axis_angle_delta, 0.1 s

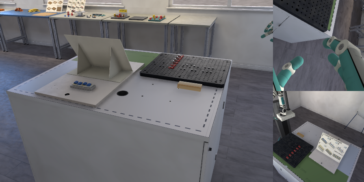R 354 -373 266, 72 -21 -66, -26 -97 3, 158, tips 0 -118 127, 25 -8 152, 16 21 152, -69 95 130, -36 -12 147. Base. Camera 149 1185 624, 54 -71 -45, -80 -59 -4

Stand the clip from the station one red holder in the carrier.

position: 1.6 1.7 -0.6; rotation: -0.66 0.37 0.65 10.7; gripper: 15.1; thumb: 0.0 0.0 0.0; index: -1.3 0.4 -0.3; middle: -0.8 -1.1 -0.3; ring: 0.0 0.0 -0.1; little: 0.1 0.0 0.0
